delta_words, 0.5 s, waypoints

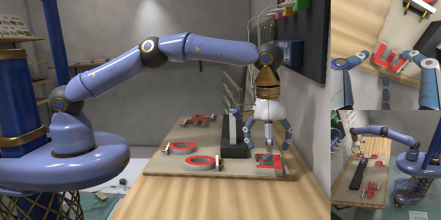R 261 302 672, 1 100 1, 32 -1 95, 85, tips 0 -51 147, 43 25 147, -44 25 147. Base. Camera 379, -2 24 97, 100 9 0

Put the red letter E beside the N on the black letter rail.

R right 6 down 46 near 4 ccw 1 tipleft 1 open 1t500499500i500500500m500500500 B500500500
